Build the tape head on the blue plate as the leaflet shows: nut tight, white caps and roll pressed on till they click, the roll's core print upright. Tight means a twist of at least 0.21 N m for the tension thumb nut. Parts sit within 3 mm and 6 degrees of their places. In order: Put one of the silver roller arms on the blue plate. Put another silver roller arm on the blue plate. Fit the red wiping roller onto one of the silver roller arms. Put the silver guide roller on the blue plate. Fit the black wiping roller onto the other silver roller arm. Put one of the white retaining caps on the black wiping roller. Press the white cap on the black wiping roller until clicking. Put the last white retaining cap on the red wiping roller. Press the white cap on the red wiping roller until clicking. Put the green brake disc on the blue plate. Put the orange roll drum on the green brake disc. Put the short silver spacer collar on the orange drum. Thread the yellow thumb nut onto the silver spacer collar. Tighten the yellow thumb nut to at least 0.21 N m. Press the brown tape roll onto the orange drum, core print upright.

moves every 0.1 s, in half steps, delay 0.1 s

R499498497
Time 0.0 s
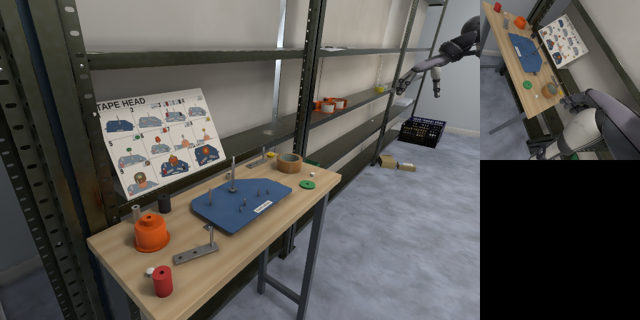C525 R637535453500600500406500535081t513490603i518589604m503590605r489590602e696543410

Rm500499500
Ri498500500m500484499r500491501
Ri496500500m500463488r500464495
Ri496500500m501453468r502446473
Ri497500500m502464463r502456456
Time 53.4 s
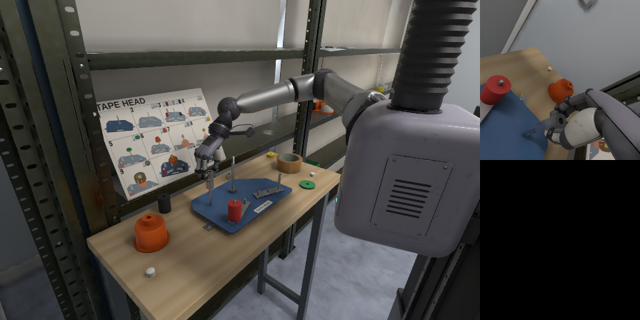C525 R480590417501600495434497425015t513525605i520552605m506553605r492536547e563529452

R501510498
R501510498
R501510498
R501510498
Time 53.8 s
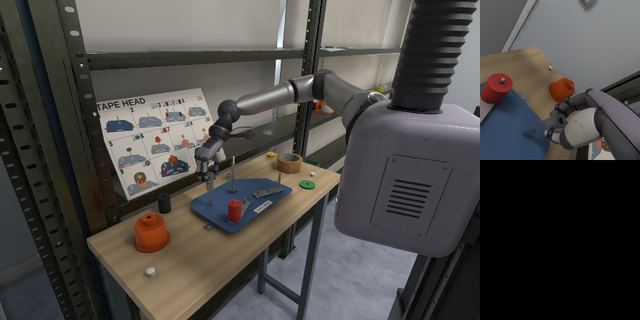C525 R480592417501600495434497425015t513525605i520552605m506553605r492536547e563530452

R501508498
hold
hold
hold
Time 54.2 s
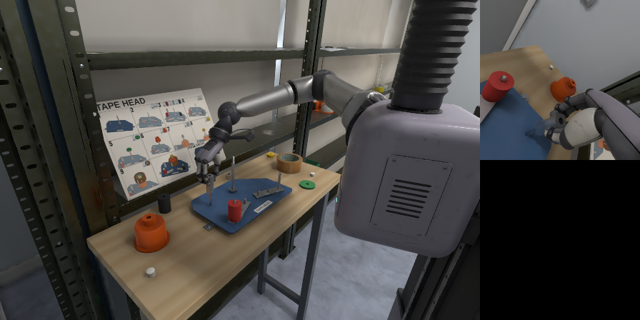C525 R480593418501600495434497425015t513525605i520552605m506553605r492536547e563530452

hold
R499514496
R499530496
R501546496
R501550496
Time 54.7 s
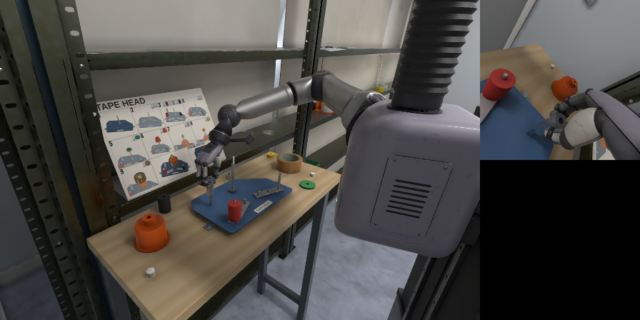C525 R480596417501600495434497425015t513525605i520552605m506553605r492536547e562531452

R501546496
R501538496
R501528498
R501522498
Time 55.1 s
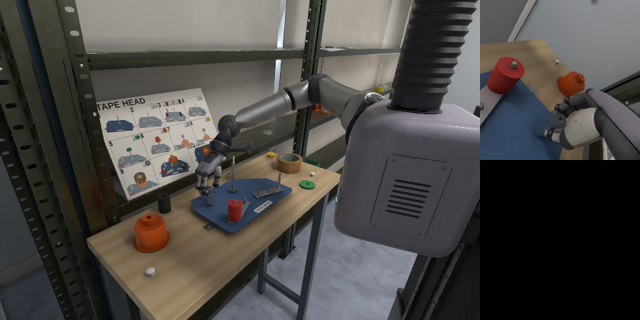C525 R480603417501600495434497425015t513525605i520552605m506553605r492536547e560533452

hold
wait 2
Rt501509497i499494498m499497499
R501496498t500503499i500498499m500499499
R499480497t500499500i500501500m500501500e508502503
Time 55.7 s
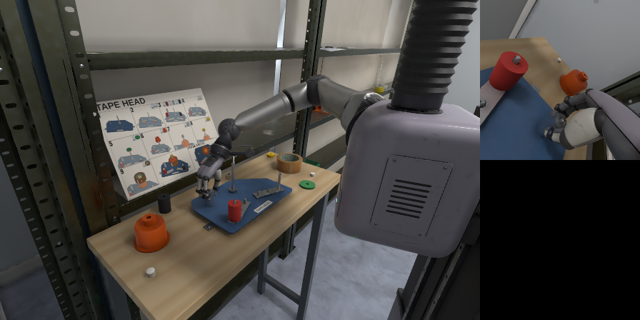C525 R480606417501600495434497425015t513525604i520552605m506553605r492536547e560534452

R494462498t500498500i500502500m501502500
R474446496t500497500i500503500m500503500
R449440494502500501500t500496500i500504500m500504500
R417450491504500501500t500488500i500513500m500512501r500499504
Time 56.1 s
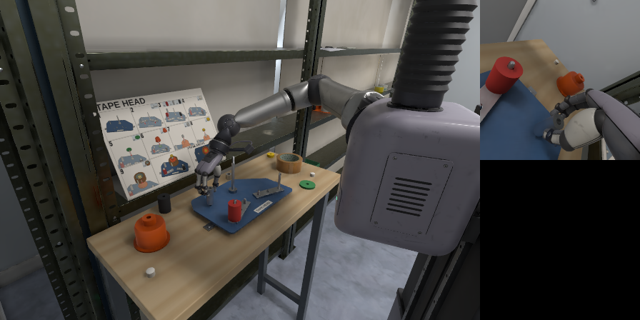C525 R479601417501600495434497425020t513522605i520554605m506555605r492536547e560533452

R389466490506500502500t501484499i500516500m500515501r500498505
R375484490506500502500t500488500r500498505
R375494490506500502500t500495500r500499504
R387502490i499502500r500500503
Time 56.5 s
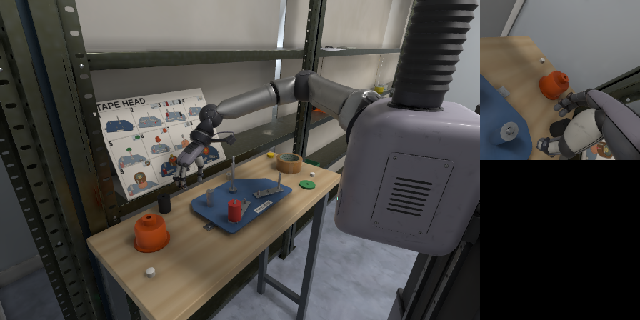C525 R464595416501600497434498425050t513507604i521569605m506569606r492534552e547531448

R406506492506500502500
R435514493
R461518495r500500501
R484516497
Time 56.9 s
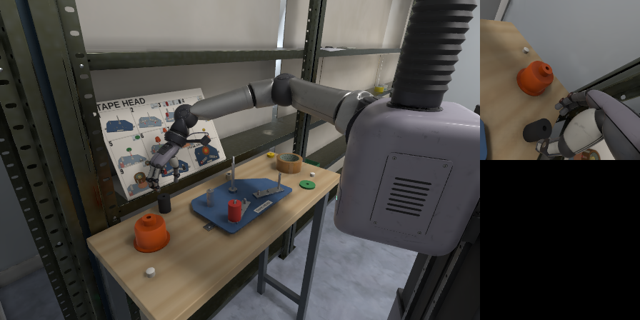C525 R447596416501600500434500425052t513507605i520571605m506571606r492534555e532533440

hold
R499502497
hold
hold
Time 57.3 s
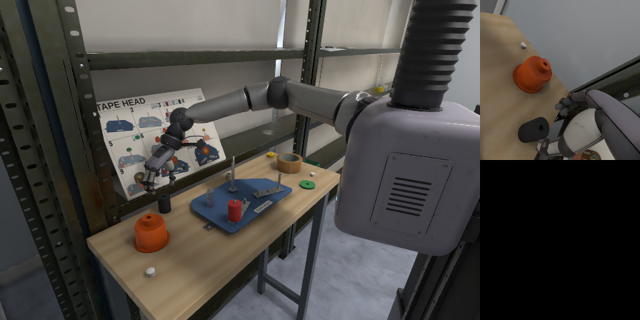C525 R445598415500600500434500425052t513507605i520571605m506571606r492534555e530534438

hold
R503514499t500502500i500499500m500499500
R503528499t500506500i500497500m500496499r500500499
R503544497t500501500i500499500m500499500r500501500
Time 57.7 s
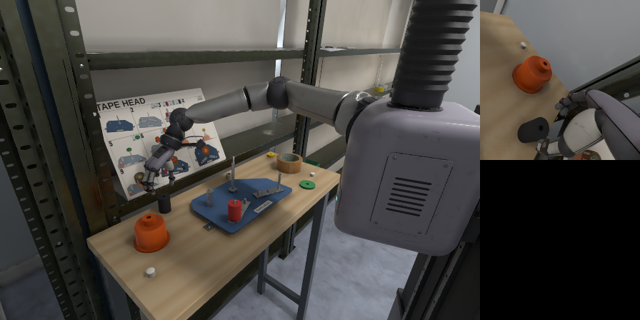C525 R445599415500600500434500425051t513507605i520571605m506571606r492534555e529534438

R501548496t500506500i500497500m500496500r500500499
R501542496t500499500i500499500m499500500r500500501
R501534498
R501520498t500498500m500501500
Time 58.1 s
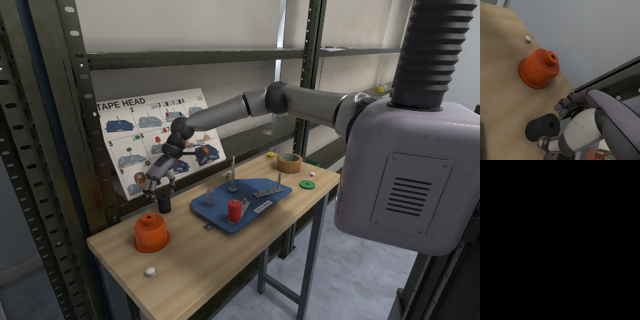C525 R445606415500600500434500425044t513512605i520568605m506568605r492534555e528538438

hold
hold
hold
hold
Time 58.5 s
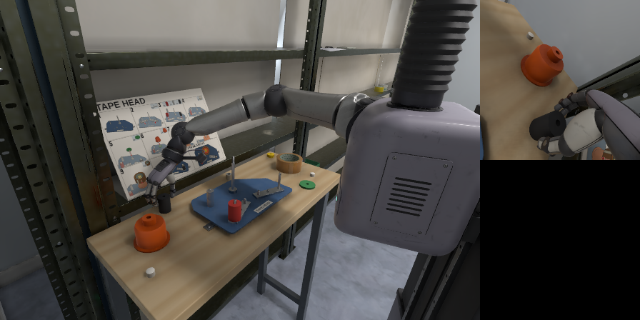C525 R445609415500600500434500425046t513510605i520568605m505569605r492534556e528539437

R501500496t500505500i500495500m500495500
hold
Ri500495500m500495500
Rt500504500i500495500m500495500
Rt500505500i500495500m500495500
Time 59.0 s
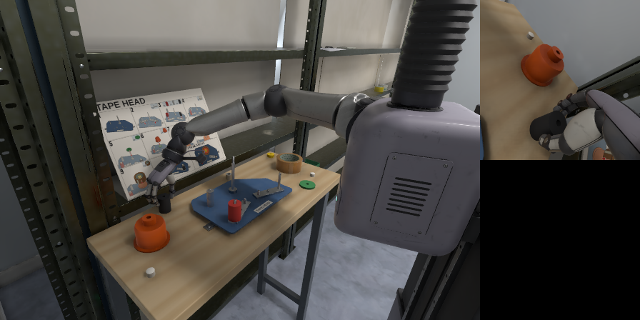C525 R445609415500600500434500425037t513514605i520563605m505563605r492534556e528540437

Ri500495500m500495500
Rt500501500i500499500m500499500
Rt500507498i500497499m500497499r500500499
Rt501514497i500494498m500495498r500500497
Rt501519495i499491498m500492497
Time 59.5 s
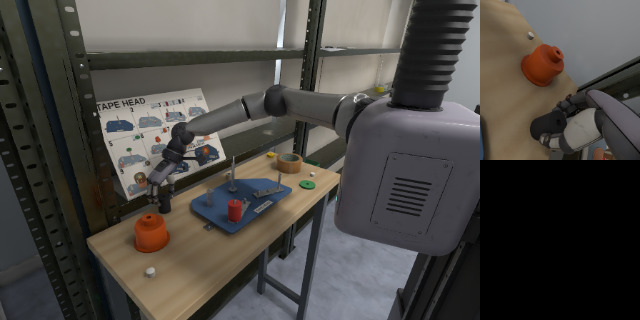C525 R445609415500600500434500425032t513516605i520560606m505560605r492534556e528540437

R501488498t501517496
R501470498t501512498i499494499m499494498r500500498e506492506
R501444498r500500498
R503418497r500500498
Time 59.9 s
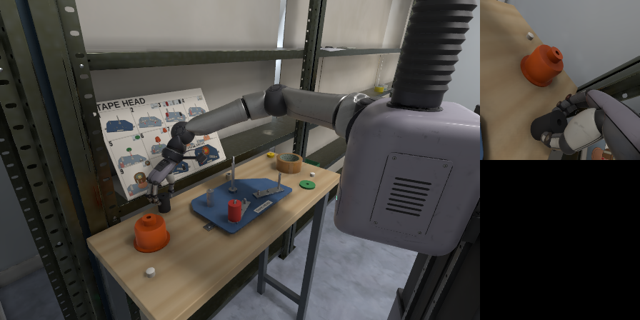C525 R445608415500600500434500425029t513518604i520559605m506560605r492534553e528539438

R513394500r500500498
R526378504
R546374509r500500498
R566382516t501513497i499493498r500501498
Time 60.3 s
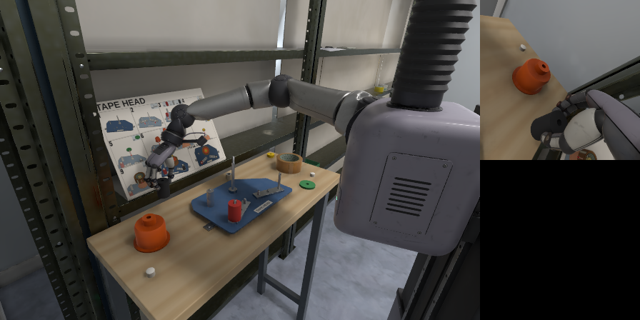C525 R447593416500600500434500425030t513517605i520559605m505560605r492534550e532532440

R590398522t501515496i499492498m500493498e596458541
R609416526498500499500t502517496m500492498r500501498
R623438531i499491498r500501499
R630458533t502517496
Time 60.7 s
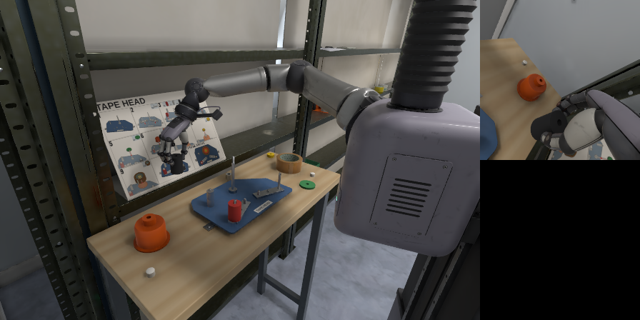C525 R459576419500600500434500425029t513518604i520559605m505560605r492535548e545523446

R635476533m500492497r500501499
R637488533
R638496534
R640500535
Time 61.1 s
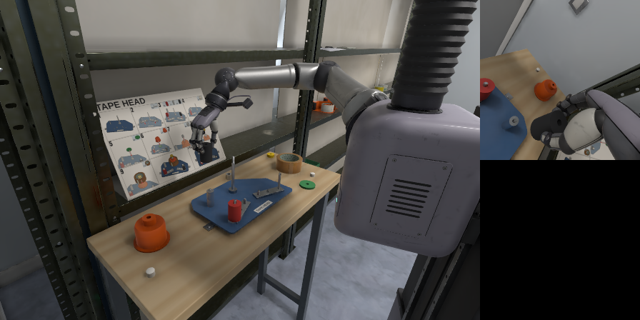C525 R480571425499600500434499425029t513518604i520559605m505559605r492536547e567525451

R640502535
R638502534
R638504536
R638508536
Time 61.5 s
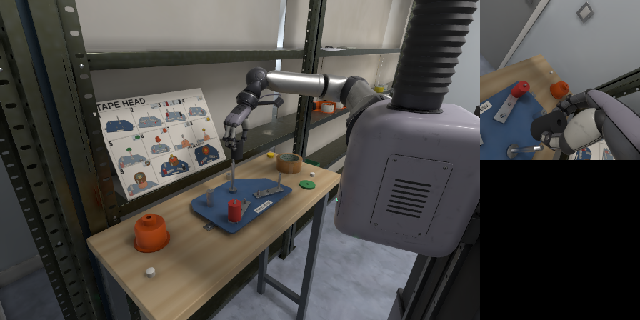C525 R502571431499600500434499425029t513518604i520559605m505559605r492536546e589536451

R634518534e606590447
R628532533e594584439
R611548529
R583562522
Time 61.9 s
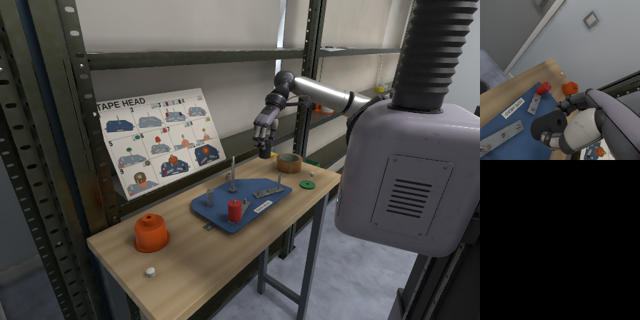C525 R523573437499600499434499425029t513518604i520559605m505559605r492536546e606551444

R552564513
R525558506
R508540501
R503524499t500512498i499494499m500495499
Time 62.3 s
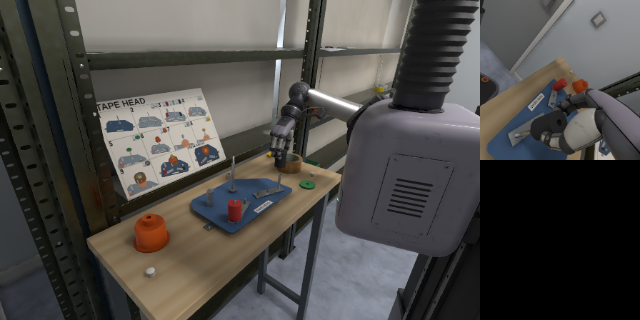C525 R534583440499600499434499425029t513518604i520559605m505559605r492536546e614559436

hold
hold
hold
hold
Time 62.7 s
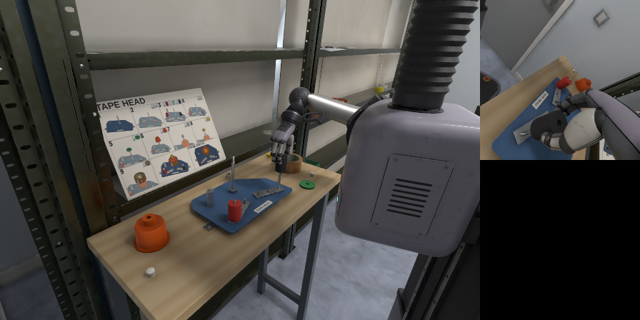C525 R535586440500600500434500425030t512517605i519559605m505560605r492536546e615559436

hold
R496498499
hold
R496498501
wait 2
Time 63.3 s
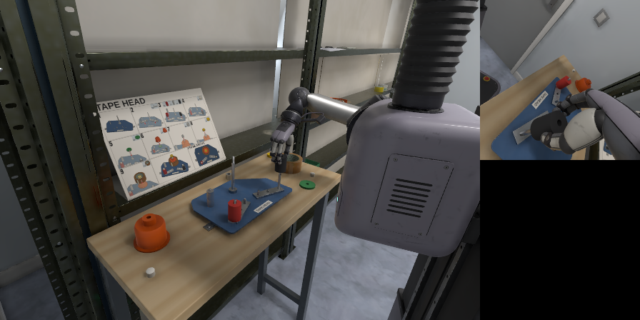C525 R534586440500600500434500425030t512517605i519559605m505560605r492536546e615559436

R499498497
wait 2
R499500497
R501504496501500503500
R501508496
R501510496
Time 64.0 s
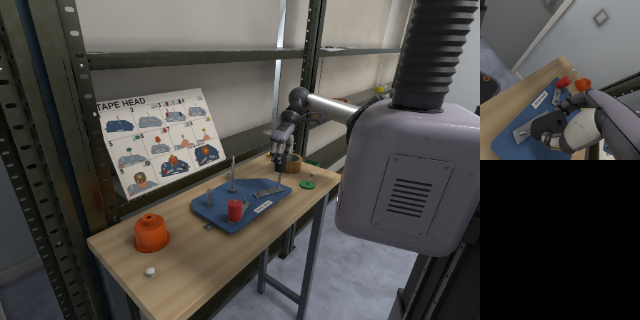C525 R534586440500600500434500425030t512517605i519559605m505560605r492536546e615559436

R501512496502500501500
R501514498
R499514497
R498514499
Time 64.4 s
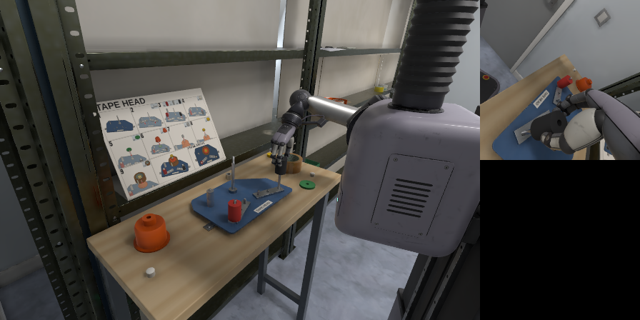C525 R535588440499600500434499425030t512517605i519559605m505560605r492536546e616560435

R498510499
hold
R499502497
hold
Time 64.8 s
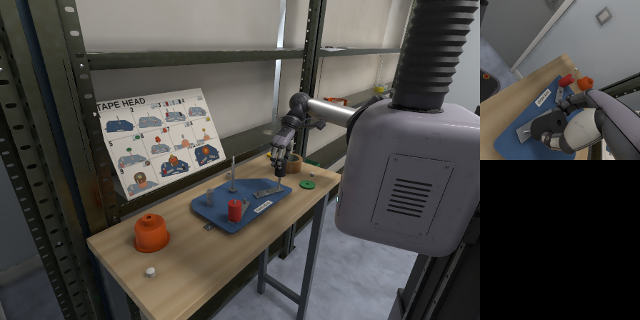C525 R535590440499600501434500425030t512517605i519559605m505560605r492536546e616560434

R499500497
Rm500494498
R499502497
R501514498
R500530500
R500544500
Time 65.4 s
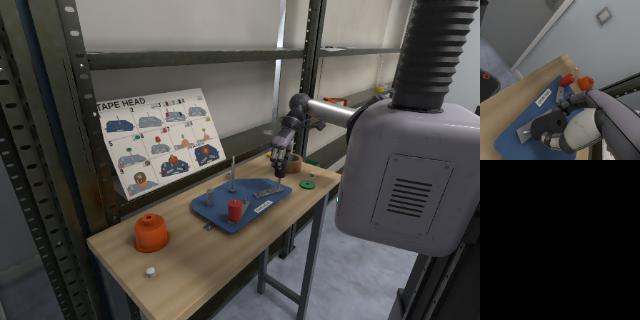C525 R535591440499600501434500425030t512517605i519559605m505560605r492536546e616560434

R500552500
R499548497
R499540497
R499530497
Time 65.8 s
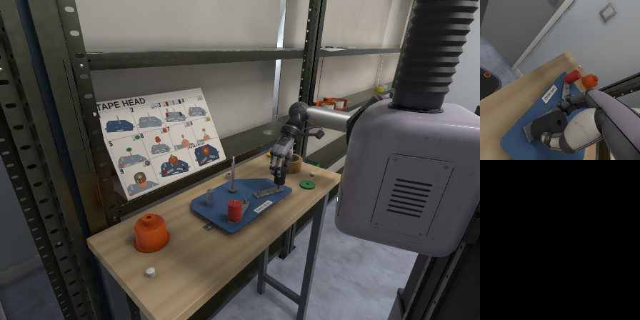C525 R535598440499600500434500425030t512517605i519559605m505560605r492536546e617560433

R498522499
R498514499
hold
hold
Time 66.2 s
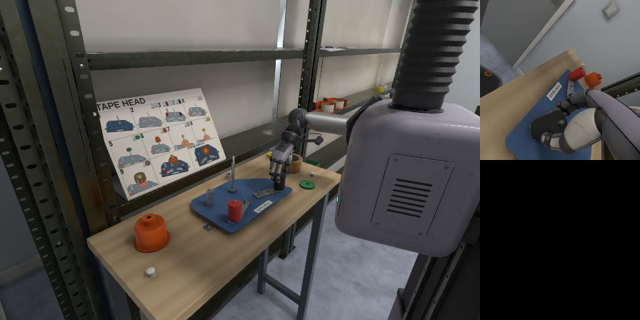C525 R535603440499600501434500425030t512517605i519559605m505560605r492536546e617560433

hold
R499498497t501509498i500495499m500495498
R499494497t500503500i500498500m500498500
R501480498t500499500i500501500m500501500e498504499
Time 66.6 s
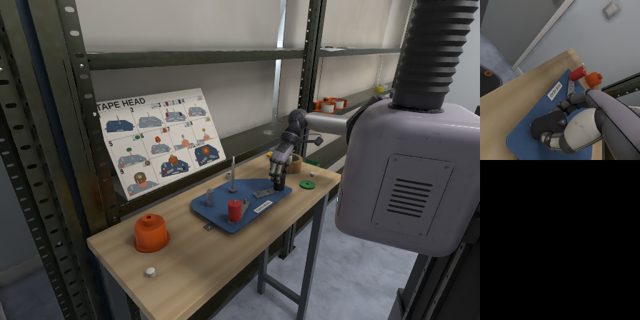C525 R535603440499600501434500425030t512517605i520559605m505560605r492536546e617560433

R502462501t500498500i500502500m500502500e501506498
R513444511500504500500t500497500i500504500m500504500
R527438526500506500500t500496500i500504500m500504500
R551452549500510500500t500495500i500507500m500507500r500499504
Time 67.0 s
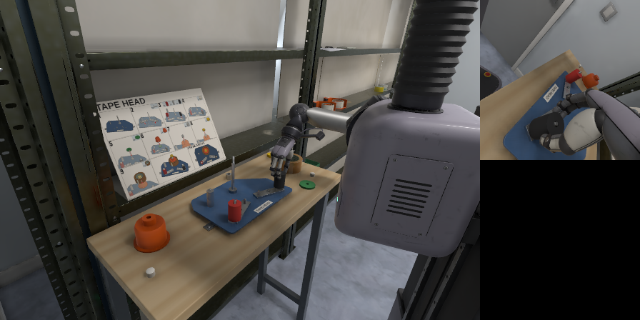C525 R536597441499600501433500426037t512514605i520562606m505564606r492536546e618561433

R572474568498514499500m500505499
R585500579499518497500m500503500r500499504
R592518584499518497500r500499505e523514468
R592528584501518498500m500499500e518514472
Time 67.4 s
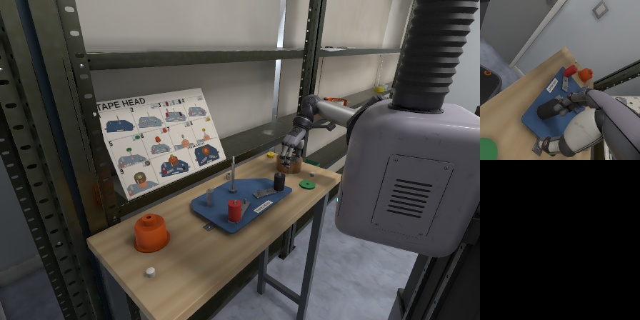C525 R547593452499600500428499431046t512510605i520568606m505569605r492535551e621562429

R592532584501518498500r500499504e514512477
R588534582501518498500e508504488
R585534579501518498500e504500495
R574532569501516498500e500498500
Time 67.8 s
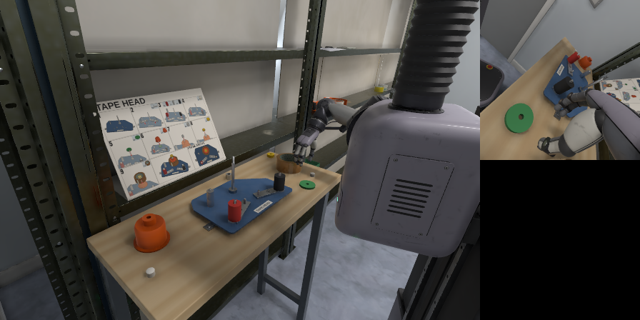C525 R562598465499600500421499439046t512510605i520568605m505569605r492534555e624564425

R561530556501512498500e496500505
R540528537501508498500
R523528520
R509520510
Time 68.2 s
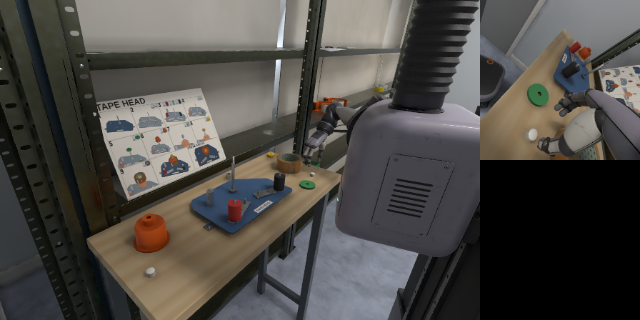C525 R572603474499600500417499444046t512510605i520568605m505569605r492534555e623564425

hold
hold
hold
hold
R496512499500502500500t500505500i500495500m500495500
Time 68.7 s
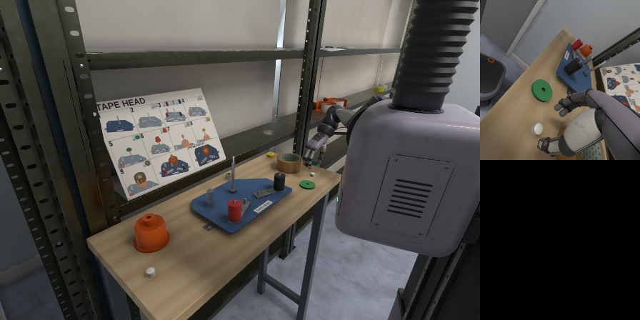C525 R573606475500600500417500444046t512510605i520568605m505569605r492534555e623564425

R496526499
R496540499i500495500m500495500
R499546497t500504500i500496500m500496500
R499542497t500502500i500499500m500499500
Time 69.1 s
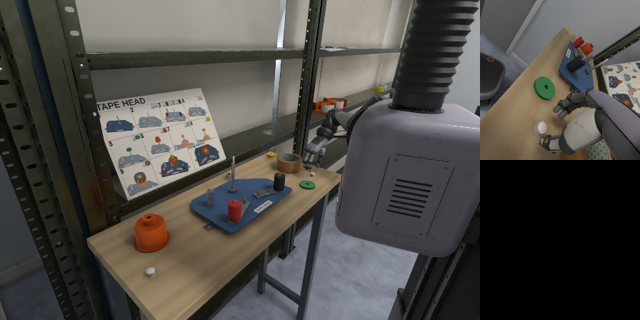C525 R572610475500600500417499445037t512514605i520563606m505563605r492534555e623565425

R499534497t501507499i500496499m500497499r500500499
R499520497501500498500t500503500i500498500m500499500r499500500
Rt501508498i500495499m500496499r500500499
Rt500499500i500501500m500500501r500500501
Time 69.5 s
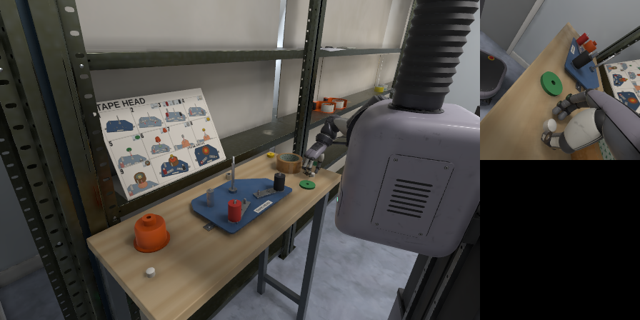C525 R572615475500600500416500445029t513519604i520560605m505561605r491534555e623566425

Ri500501500
hold
hold
R498500499t500504500i500496500m500494499
hold
